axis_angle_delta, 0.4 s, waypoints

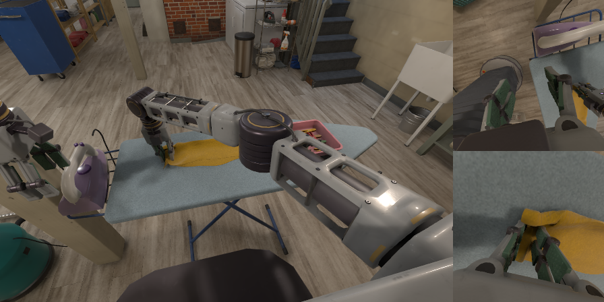R 669 96 899, -1 -9 -100, -7 -99 9, 23. L 437 302 1110, 1 0 -100, 100 4 1, 70. Camera 105 -14 1447, 69 -16 -71, -22 -98 0

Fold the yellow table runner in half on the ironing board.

right position: -0.2 -1.1 -0.4; rotation: -0.81 0.44 -0.38 0.9; gripper: 0.9
left position: 0.0 0.0 0.0; rotation: -0.09 0.01 1.00 0.3
